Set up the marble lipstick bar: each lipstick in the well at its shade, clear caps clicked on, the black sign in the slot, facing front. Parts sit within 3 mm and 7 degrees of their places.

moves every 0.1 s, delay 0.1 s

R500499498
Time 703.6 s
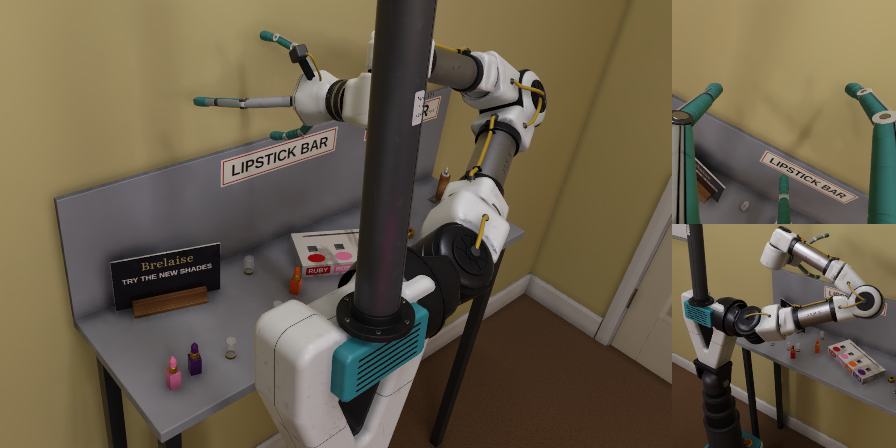C534 R476602499429529564568506573175t500404700i583548700m417548700e589599512

B498497500
B493490500
B487480500
B480470500
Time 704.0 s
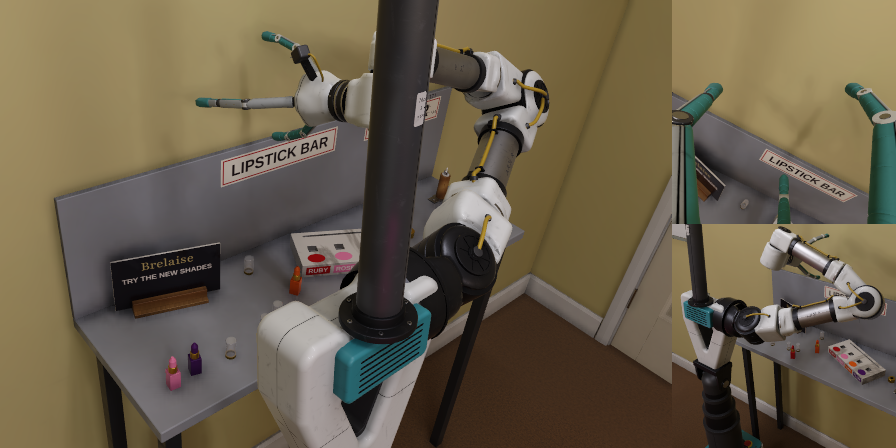C534 R478602498429529564568505573175t500404700i583548700m417548700e591599512

B474462500
B470456501
B467451501
B464449500
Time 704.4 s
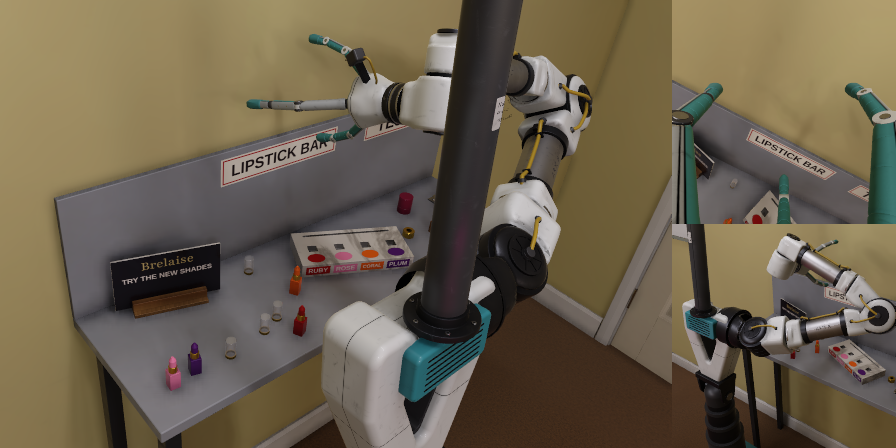C534 R500602502429529564568506573175t500404700i583548700m417548700e611600515

B463448500
B464449500
B466451500
B469455500
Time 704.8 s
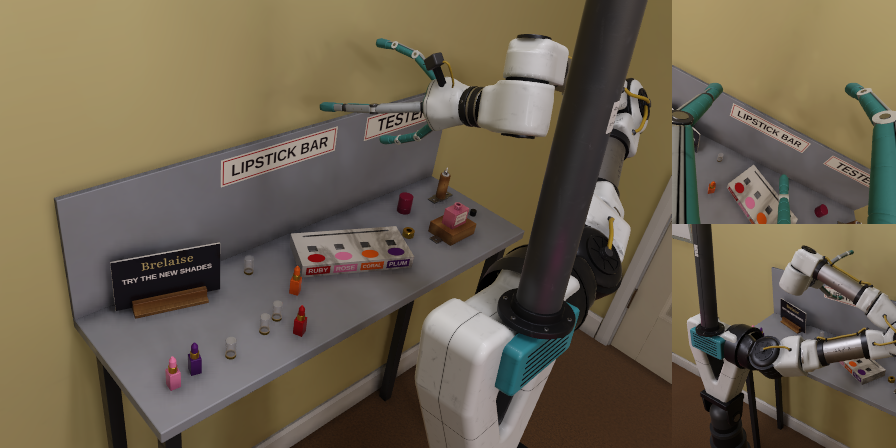C534 R528602507429529564568506573175t500404700i583548700m417548700e638600519

B473461500
B478469500
B485478500
B491488500
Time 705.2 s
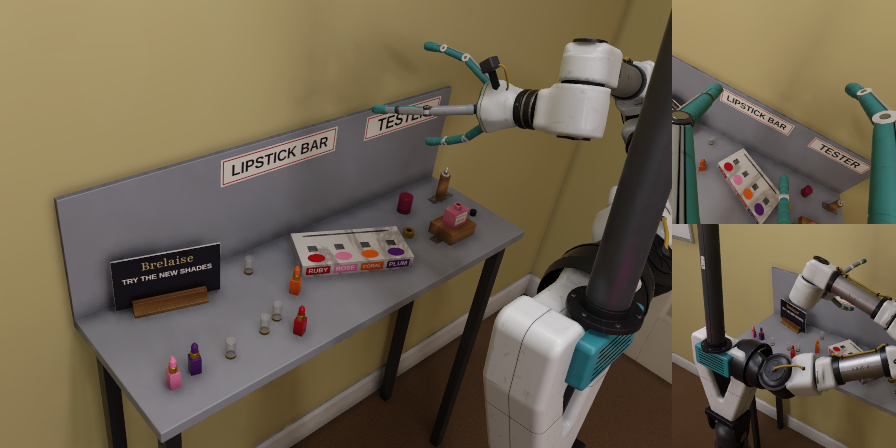C534 R548602510429529564568506573175t500404700i583548700m417548700e657598523

hold
hold
hold
hold
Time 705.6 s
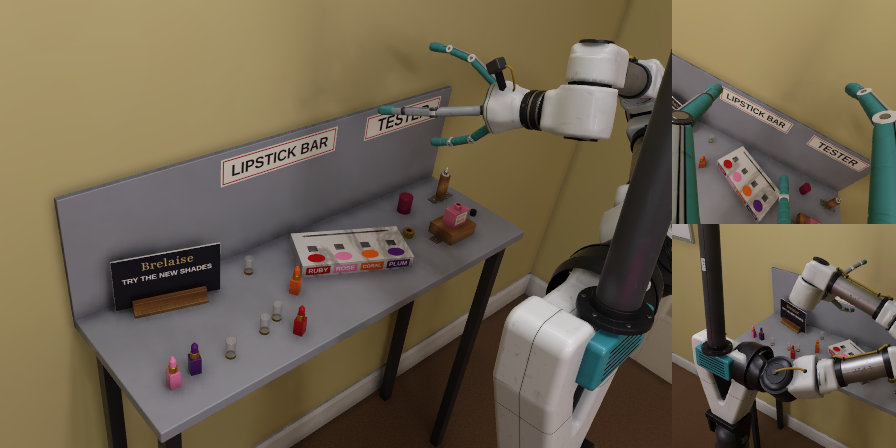C534 R548602509429529564568506573175t500404700i583548700m417548700e659597524

hold
hold
hold
hold
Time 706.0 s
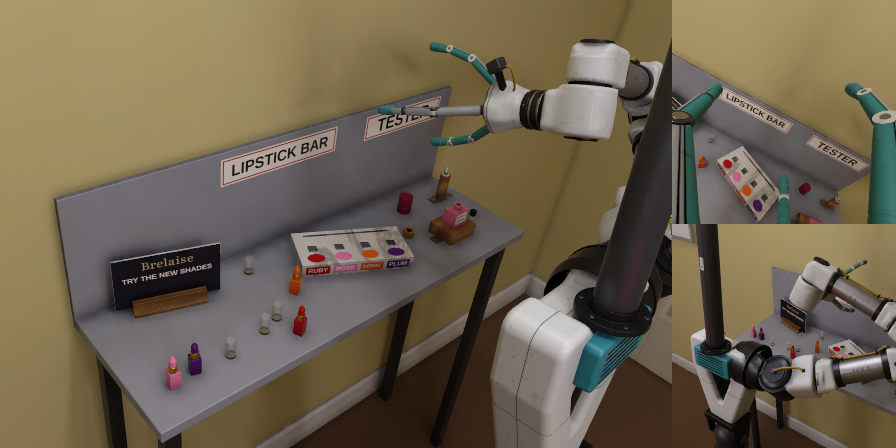C534 R549602510429529564568506573175t500404700i583548700m417548700e662599523

hold
hold
R491513494490500495500t500504500i496498500m504498500
R481529490480501490500t500510500i492495500m508495500
R472546484469503485500t500512500i490494500m510494500
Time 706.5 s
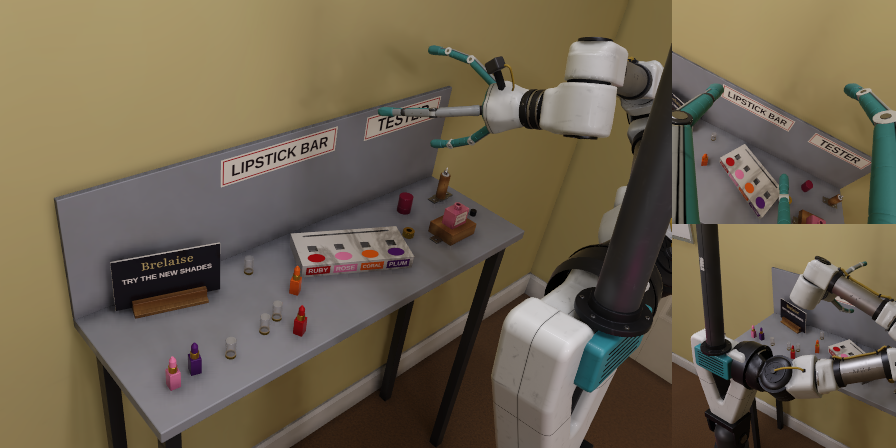C534 R548604509430534562568508573172t500407700i580546700m420546700e661599524

R467556480463505483500t500511500i490495500m510495500
R467563477463509484500t500511500i490495500m510495500e446504512
R467567477468512486500t500505501i493496501m507496501e445507510
R467569478476514490500t500521502i474485502m526485502e447509508
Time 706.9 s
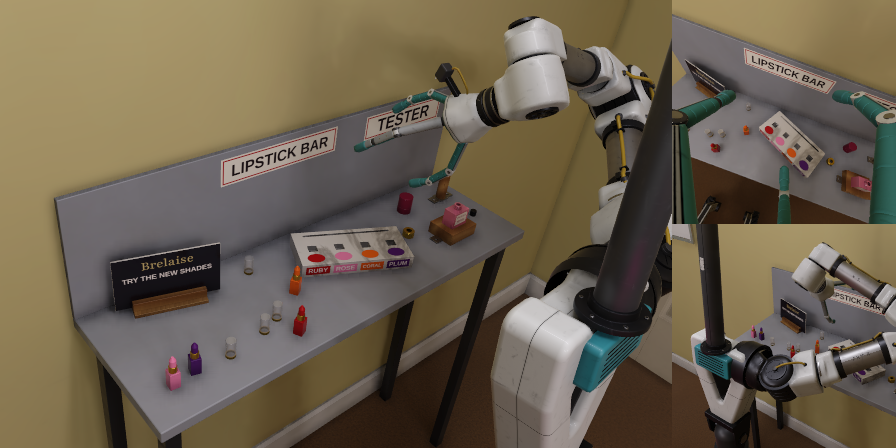C534 R538625503442567546576523561141t500423700i566539700m434539700e644597528

R466570478483513494500t500502499i499499499m501499499
R467567477489511497500t500512500i486491500m514491500
R470562476493509498500t500491498i512507498m488507498
R476549479495506498500t500493499
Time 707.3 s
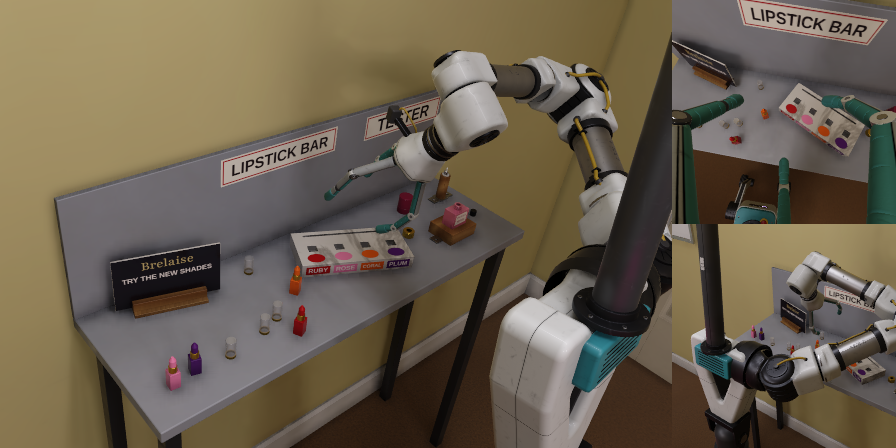C534 R528649496454580539585528544110t500435701i552530701m448530701e624600530

R483536483496504499500
R491521489
hold
hold
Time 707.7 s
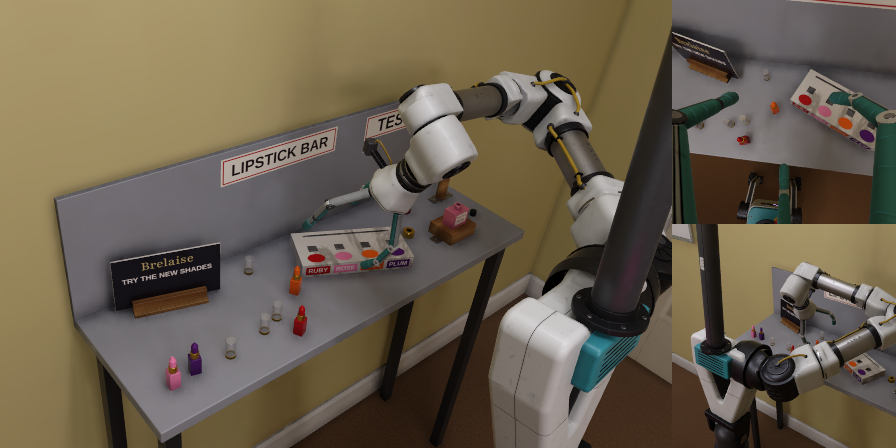C534 R522661491457582537588529539135t500426699i564537699m436537699e612605530

hold
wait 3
R500498498
R500497497
hold
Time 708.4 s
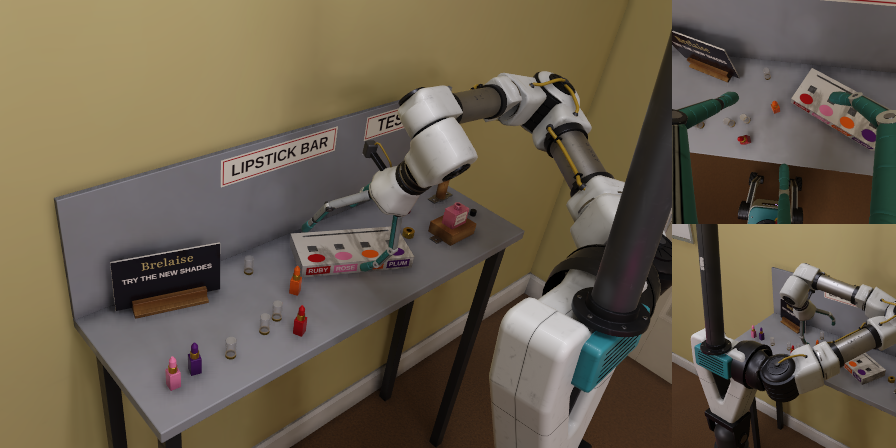C534 R522662491456582537587529539135t500426699i564537699m436537699e611605531

R500498498
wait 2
R499499497500499500500t500506500i495497500m505497500
R498498495500498500500t500512500i490494500m510494500
R497497494t500512500i489494500m510494500
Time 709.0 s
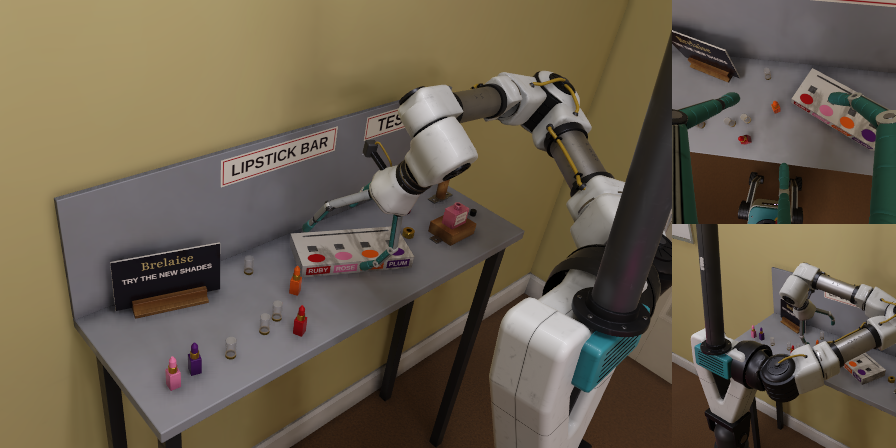C534 R522661490456582537587529539128t500430699i561535699m439535699e611605530

R497497493501497500500t500512500i489494500m510494500
R497497493501497500500t500512500i489494500m511494500
R497497493500497500500t500512500i490494500m511494500
R497497494500497500500t500512500i490494500m510494500
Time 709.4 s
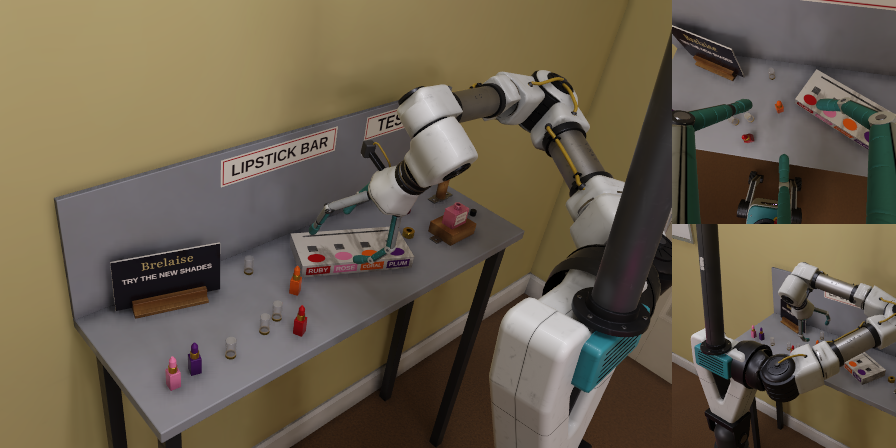C534 R521661489455582536586529542094t500447699i546527699m453527699e610605530

R497498494500497500500t500512500i490494500m510494500
R496502492500496500500t500512500i490494500m510494500
R495507490500496500500t500512500i490494500m510494500
R494511488500495500500t500512500i490494500m510494500
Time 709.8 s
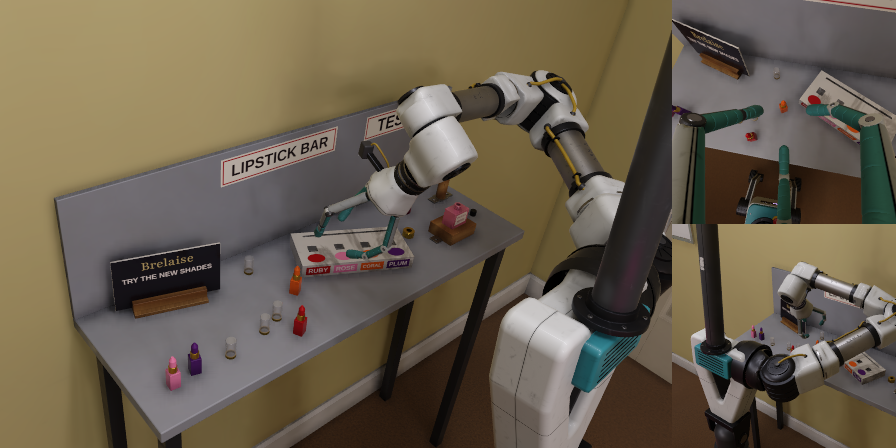C534 R520661487454582534584529545063t500464699i533519699m466520699e609605530

R493513488500495500500t500505500i490494500m510494500
R494514488500495500500t500505500i496497500m504497500
R494514488500495500500t500504500i496498500m504497500e496506500
R494514488500495500500t500509498i490494497m510495497
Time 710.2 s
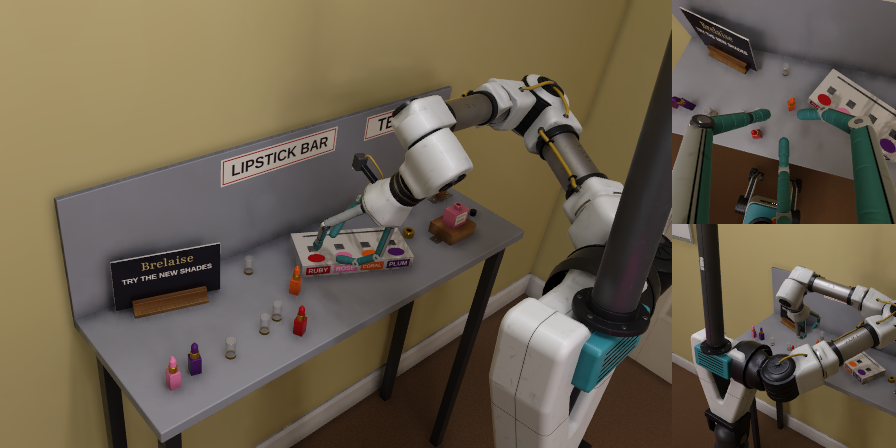C534 R517665483452582531582529550041t500474699i523513699m476513699e607607530

R494513488500495500500t500501500i498499500m502499500
R494513488500496500500
R494514488500496500500
R494515489501496500500
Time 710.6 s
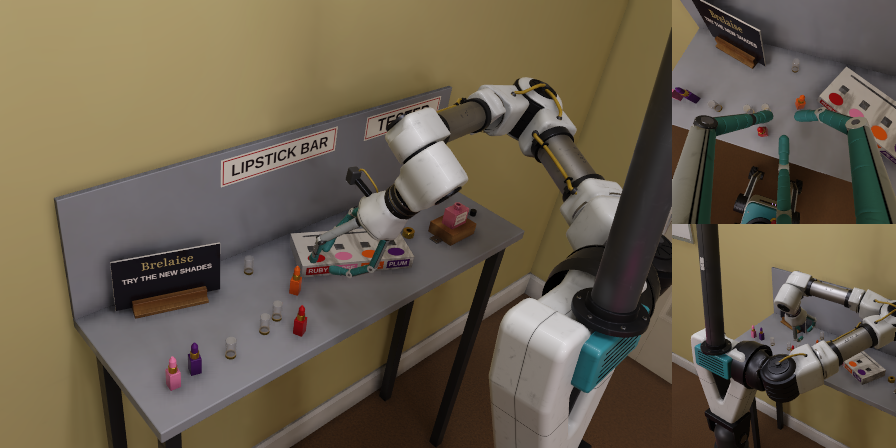C534 R515670480451582529579529554034t500476699i520512699m479512699e604609530

R494515489500496500500
R494514489500496500500
R494514489500496500500
R494514489500496500500
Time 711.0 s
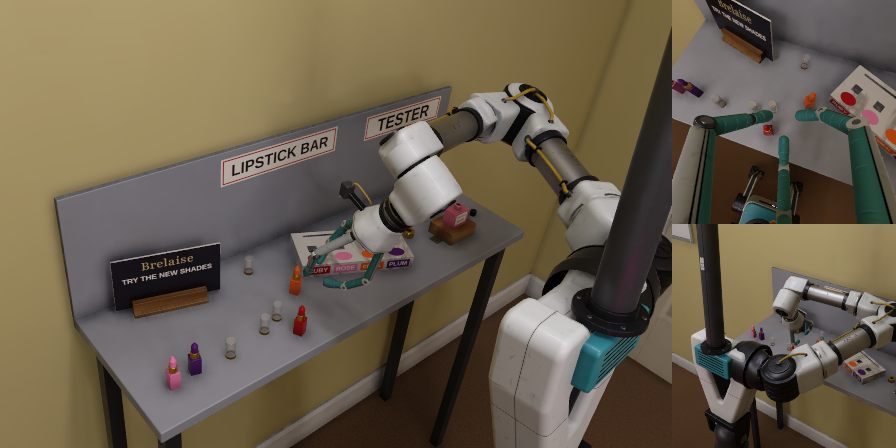C534 R513675477449582527577528558035t500476699i521512699m479512699e600612529

R494514489500496500500
R495511490500496500500
R496508491
R497506493
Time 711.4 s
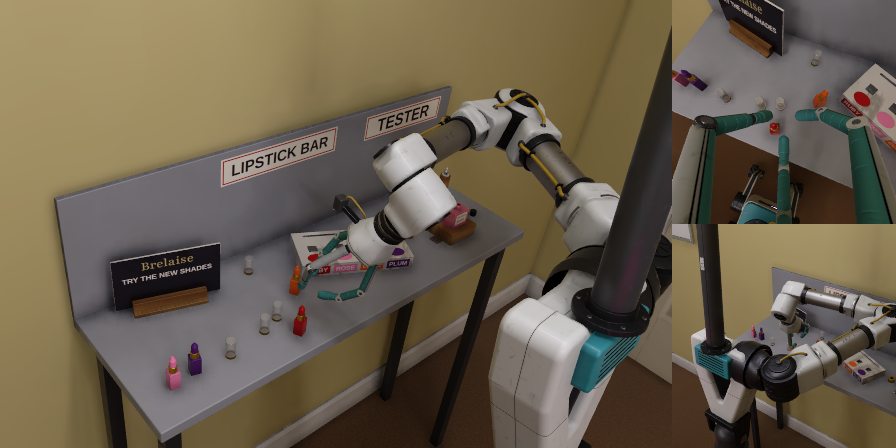C534 R511680473448582524574528561035t500476699i521512699m479512699e598615529

R497505493500499500500
R497504494500498500500
R497504493
R497504494
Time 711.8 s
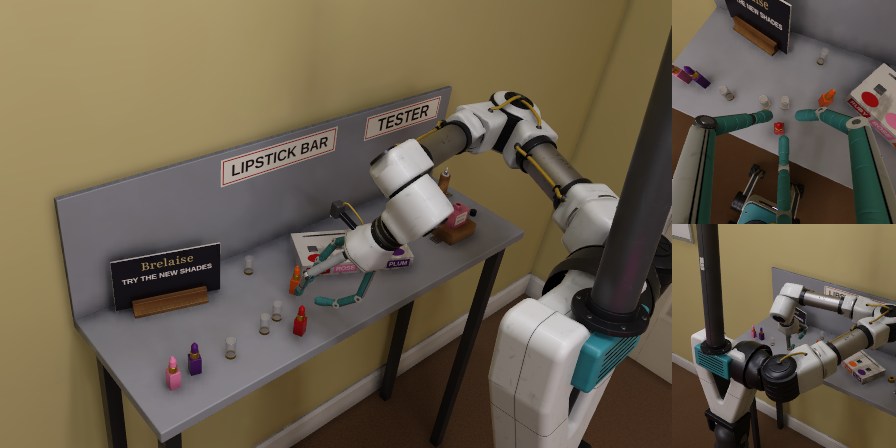C534 R510682472448582523573528562035t500476699i521512699m479512699e596616529

R497504494500499500500
R498503495
hold
hold
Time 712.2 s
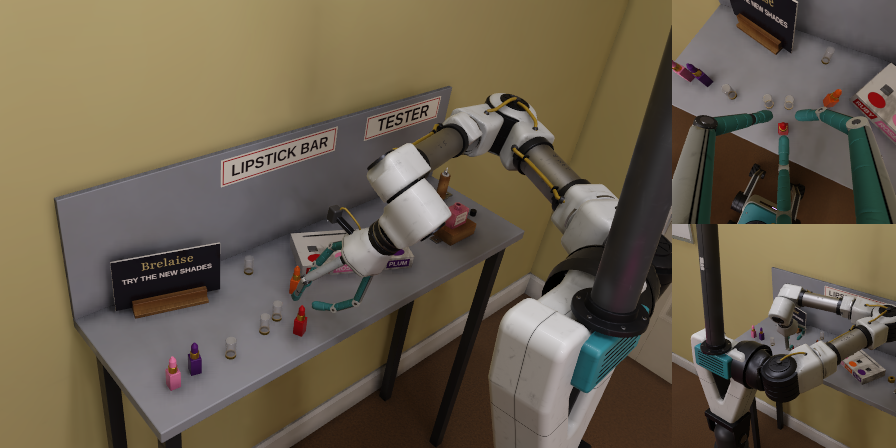C534 R509683470448582523572529563035t500476699i521512699m479512699e594617528

hold
R498511499501498500500
R496524500
R496535500500498500500e502520502
R497538499
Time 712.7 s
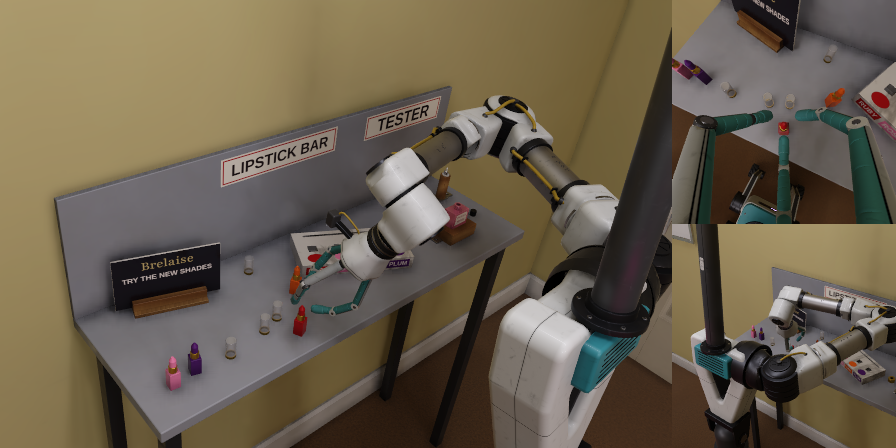C534 R509686470447582523571528564035t500476699i521512699m479512699e594619528

R499534498500499501500
R500527498
R500516498
R501507499
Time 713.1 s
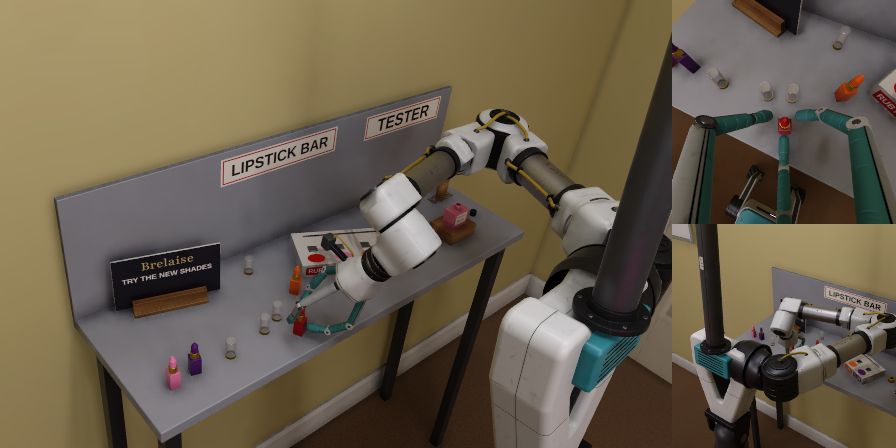C534 R508698470447582522570529565035t500476699i521512699m479512699e593626528

hold
Rt500503500i498499500m502499500
Rt500505500i496498500m504498500
Rt500505500i496498500m504498500
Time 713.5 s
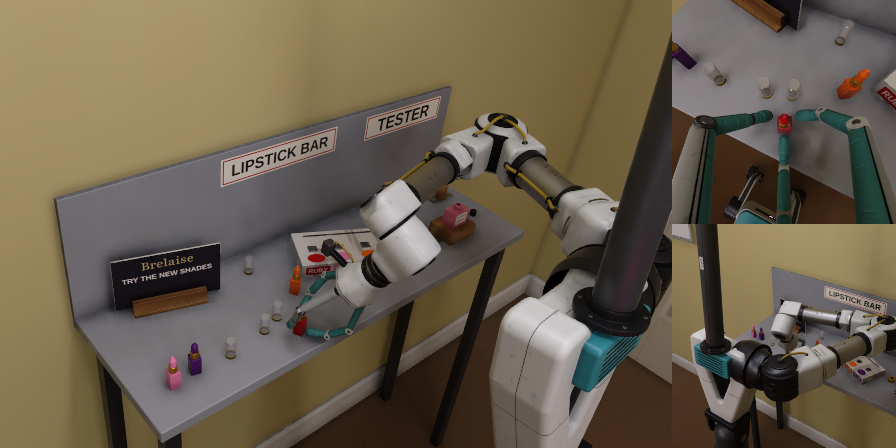C534 R508700470446582522570529565034t500477699i521512699m479512699e593627529

Rt500505500i496498500m504498500
Rt500505500i496498500m504498500
Rt500505500i496498500m504498500
Rt500501500i500499500m500499500
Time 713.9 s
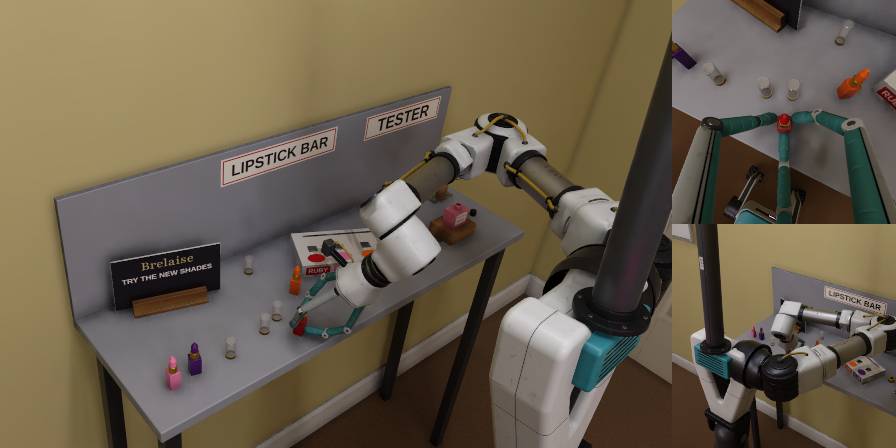C534 R508700470446582522570529565022t500483700i516509699m484509699e593627529

Rt500504498i495496498m505497498
Rt500508497i489493496m510494496
Rt500509497m511494496
Ri489493496m509495497
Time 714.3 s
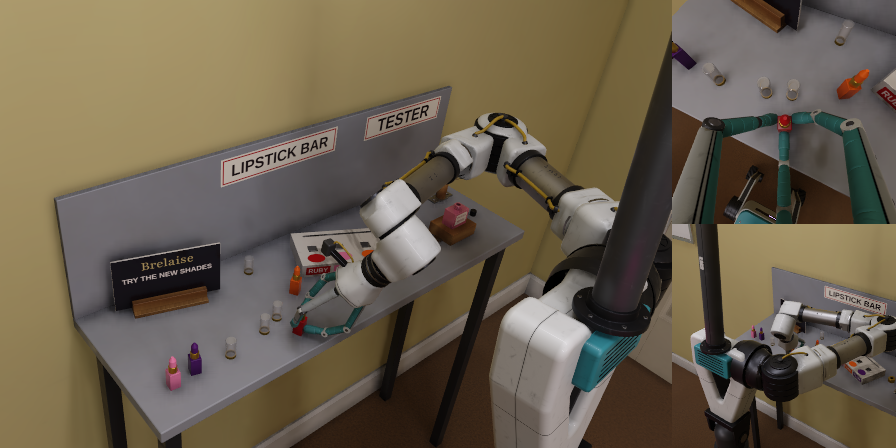C534 R508700470446582522570529565018t500485699i514509699m487508699e593627529

hold
hold
R500485500500501499500i489492496m509495497
R500471504500503499500
R499459517499511499500
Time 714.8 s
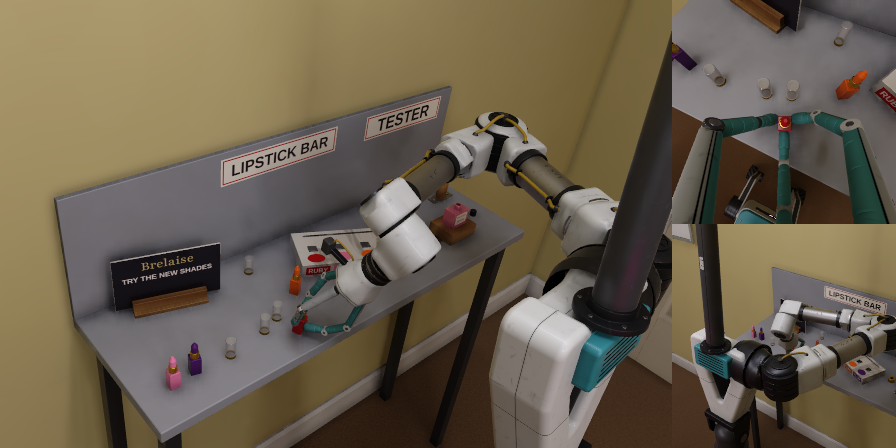C534 R508698471447582522571529565017t500485699i514509699m487507699e594626529

R499456532498519498500t500509497
R499460548498526498500e514478503
R499468558498530498500e516481504
R499478563498531497500
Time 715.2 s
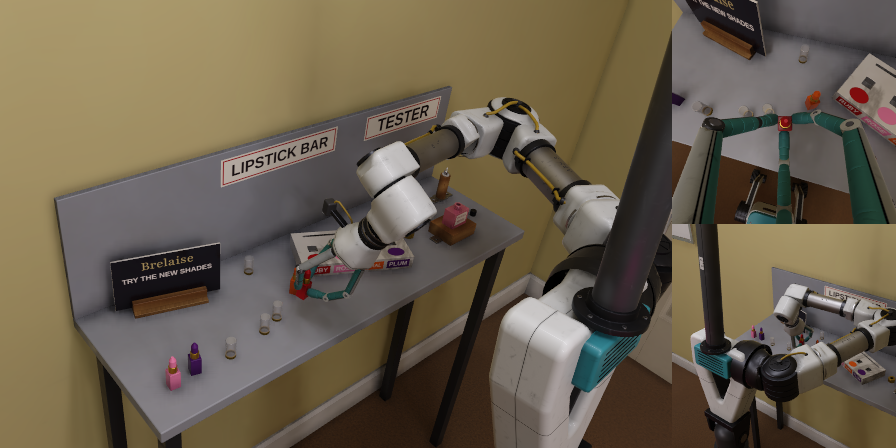C534 R508685483454583531583528548017t500486699i514509699m488507699e596619529

R499485567497532497500i489491495
R499493568497532497500
R499499568498532498500
R499509565498531497500
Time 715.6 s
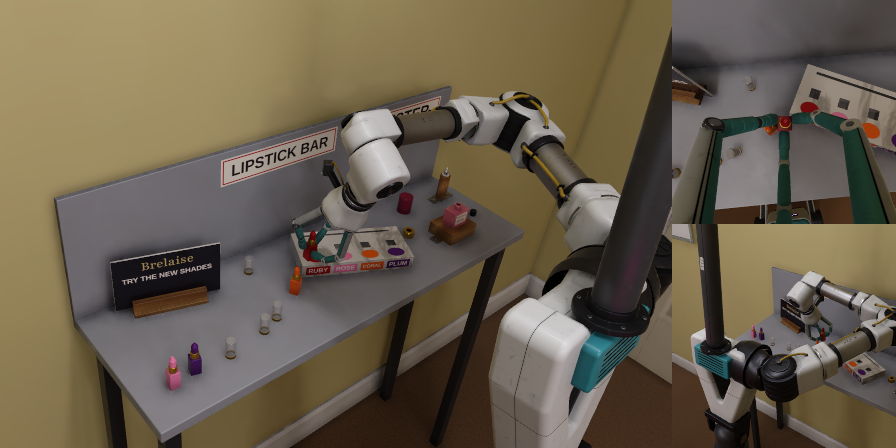C534 R509681506470586541595526514017t500486699i514509699m488507699e600616530

R499517558498529498500
R499523541499521498500
R500523524500512499500
R500516510
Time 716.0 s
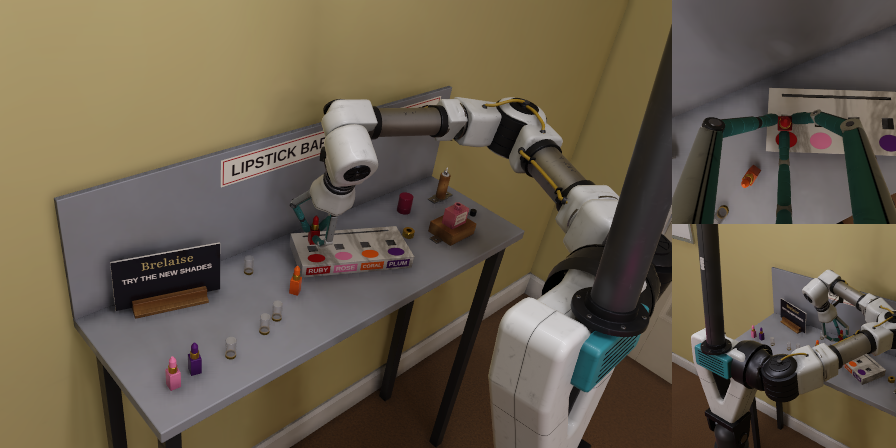C534 R510687524486588545596524484017t500486699i514509699m488507699e600619530

Ri489490495
hold
hold
hold
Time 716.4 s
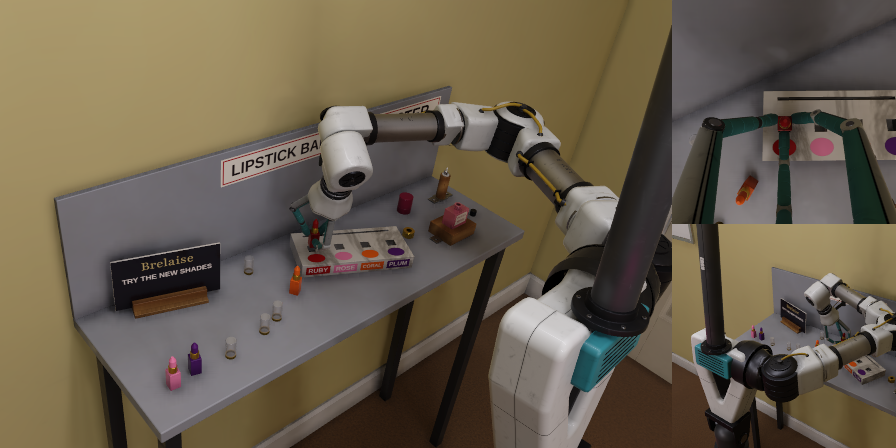C534 R511690526487588546595524482017t500486699i514509699m488507699e600621531

R500499498
R500500498500501500500
R500502497500501499500
R500504497
R500505498
R500505499
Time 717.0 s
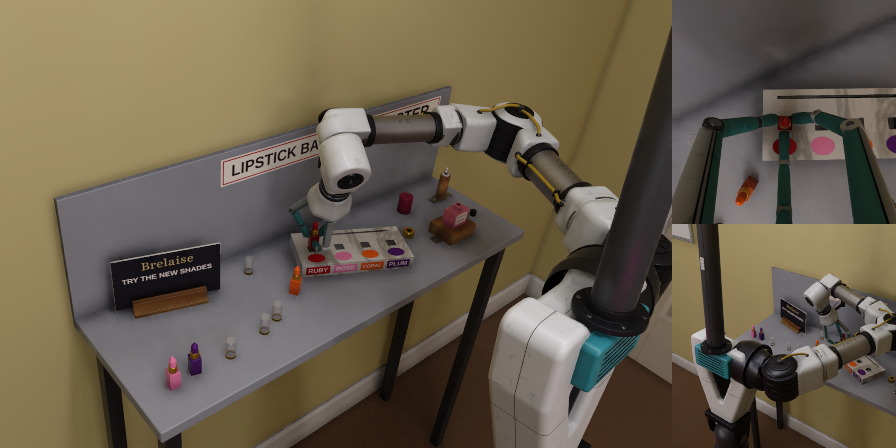C534 R511691526488588546595523481017t500486699i514509699m488507699e599622530

R500505499t500508498i490490496m507496498
R500505498
R500506498
R500505498i488490495
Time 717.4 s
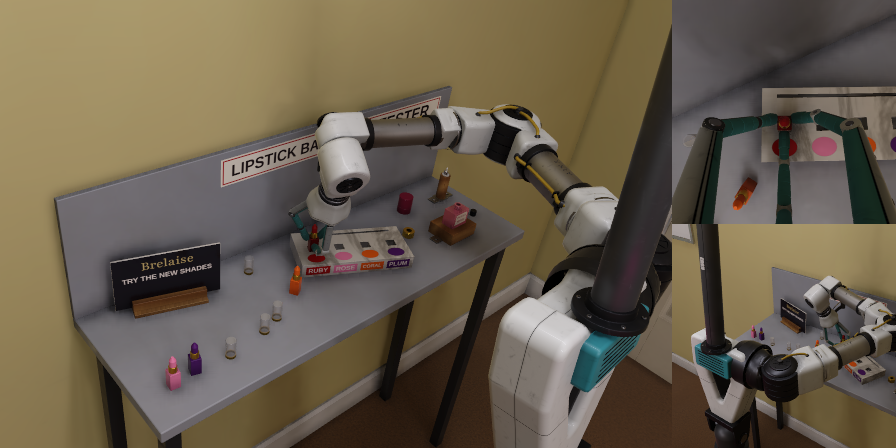C534 R511693526488588546595523481017t500485699i515508699m488507699e599623530

R500505499
hold
hold
hold
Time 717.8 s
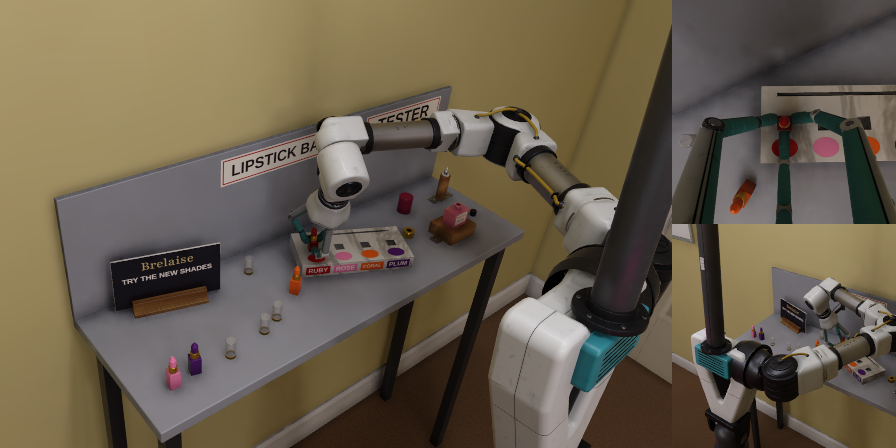C534 R511695526488588546595523481017t500485699i514508699m488507699e599624530

R500499498
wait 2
Rt500505499i494495498m503498499
R500498499t500501500i500500501m500500501
R500497499t500499500i501500500m499501500
R500496499t500498500i501500500m499501500
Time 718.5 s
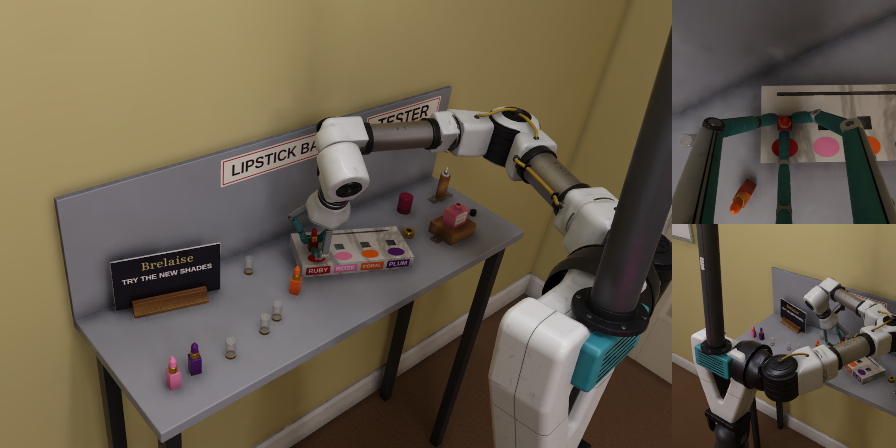C534 R511695526488588546595523481020t500484699i516509700m487508699e599624530

R500496499t500498499i501500499m498501499
R500495498t500497500i502501500m497501500
R500493498t500494500i505503500m494503500
R500489498
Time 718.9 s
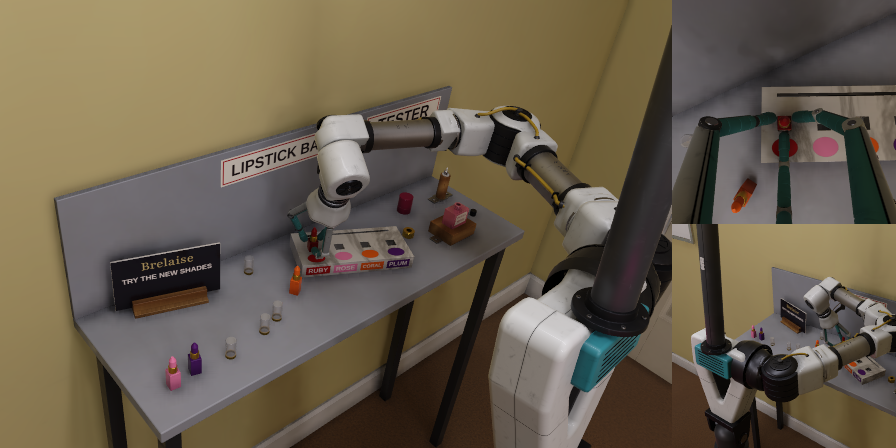C534 R510694526488588546595523481025t500481699i517510699m484509699e599624530

R500476497500497500500m496502500
R500465494500492501500t500499500
R501464484502478502500t500499500e523482505
R501473473503464504500
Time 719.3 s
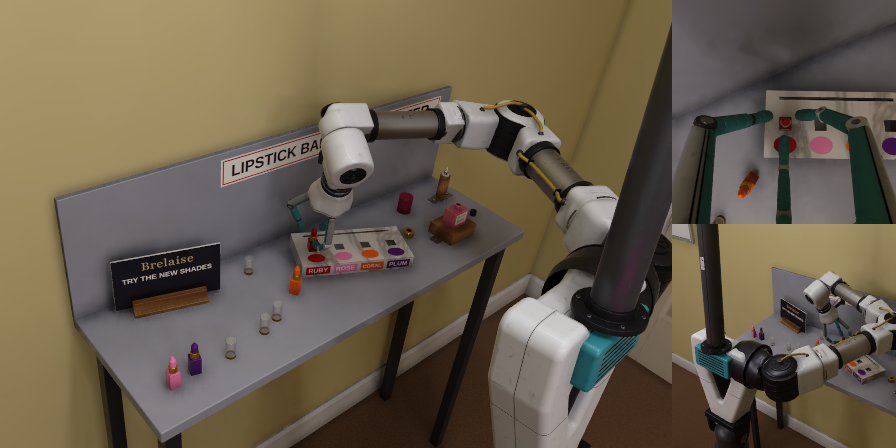C534 R510686525485588545596524486035t500476699i521512700m480512699e600621530

R500486464504453505500
R499497459504449505500
R498505456504448505500
R497509456504450505500
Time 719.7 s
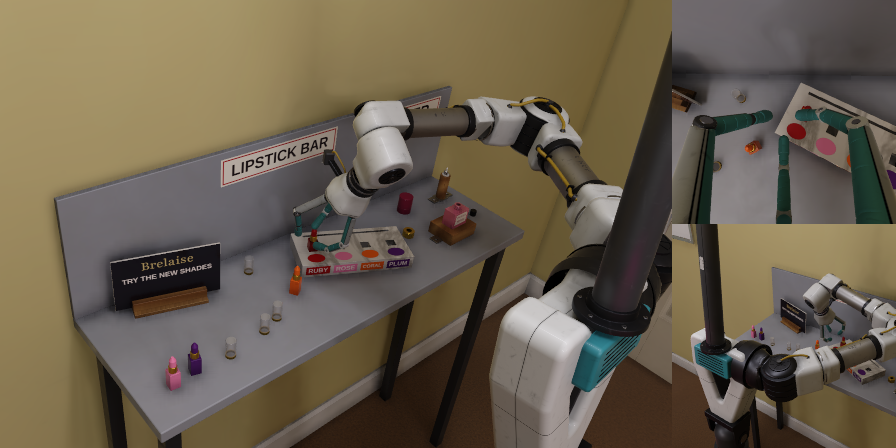C534 R508682513460585535589528536035t500476699i521512700m479512699e612619533

R497509461503459505500
R497507469502470504500e522510503
R498504480501482502500e512505501
hold
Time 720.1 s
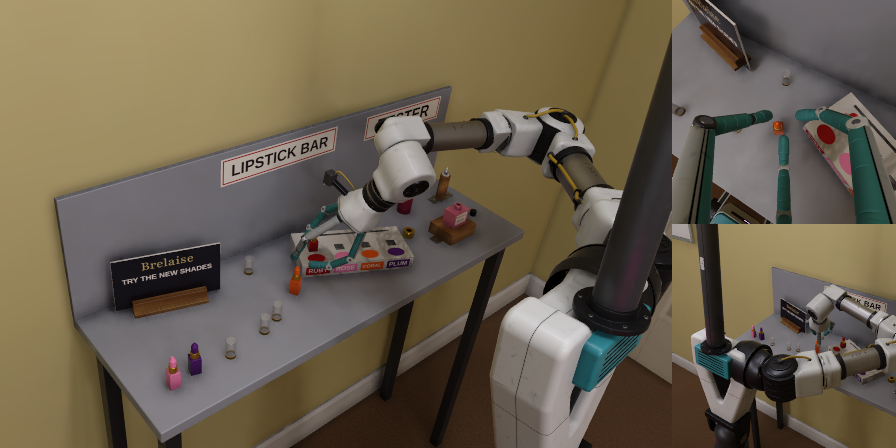C534 R506685500444581516564529571035t500476699i521512700m479512699e621624534

hold
hold
R500499498
hold
R498505498500501500500
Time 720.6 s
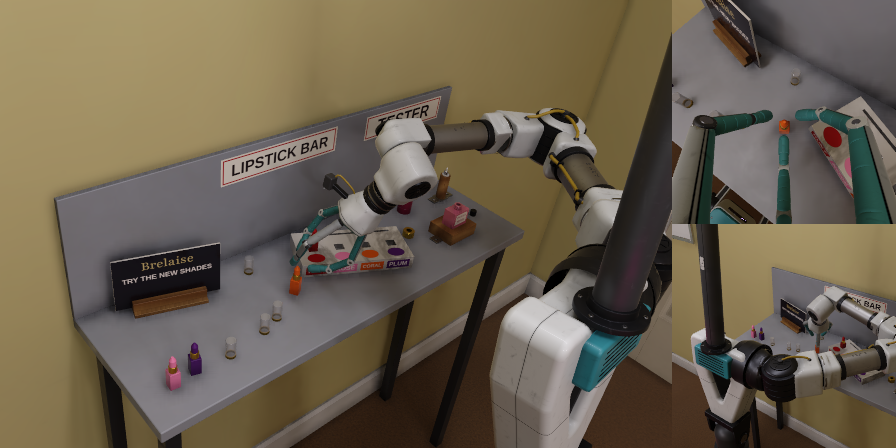C534 R506685498443581514560529574035t500476699i521512700m479512699e622624535

R495515499500502500500
R493525499500503500500
R495532499
R497532499
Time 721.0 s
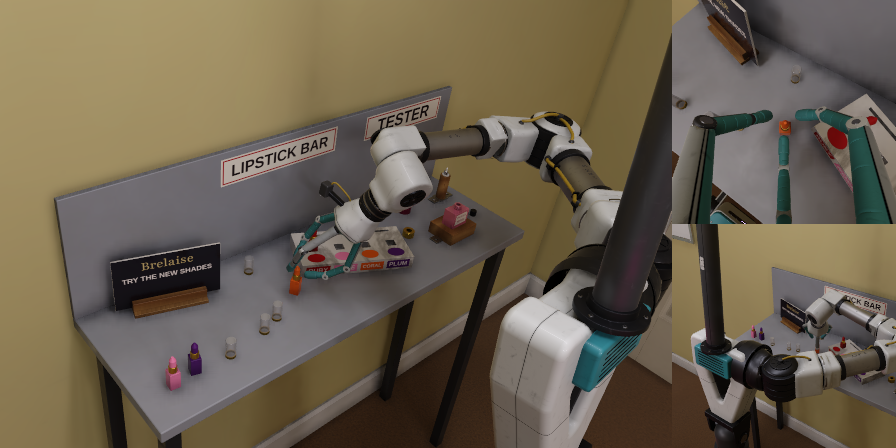C534 R504691499444581515561529573035t500476699i521512700m479512699e621626534

R499528499
R500519499
hold
hold
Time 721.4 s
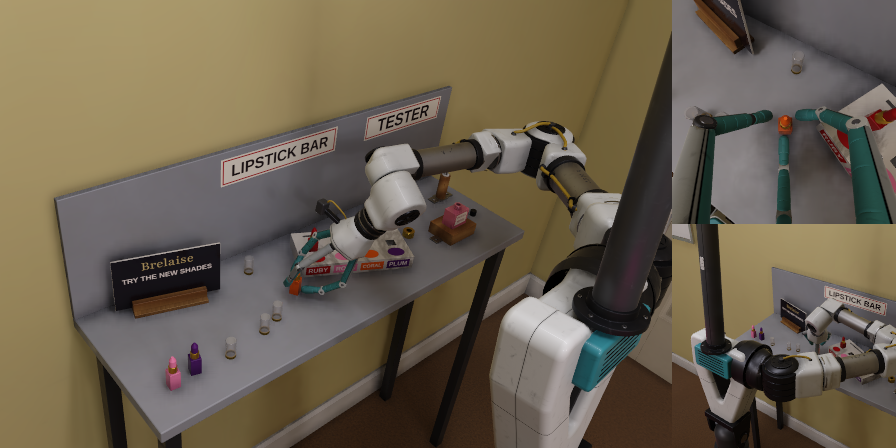C534 R504699499444581515562530573035t500476699i521512700m479512699e619631534

hold
Rt500504500i495498500m503498500
hold
Rt500504500i495497500m503498500
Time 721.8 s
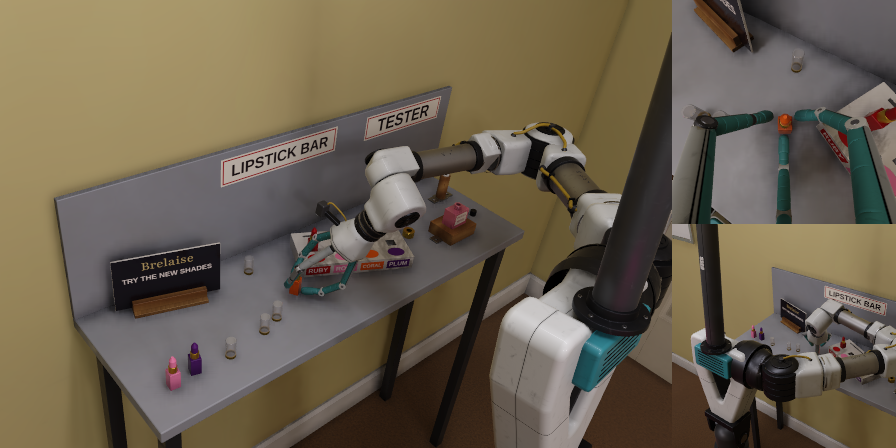C534 R504700499444581515562529573031t500478699i519511700m481511699e619632534

Rt500504501i495497500m503498501
Rt500504501i495497500m503498501
Rt500505500i495497500m504498500
Rt500503499i497498499m503499499
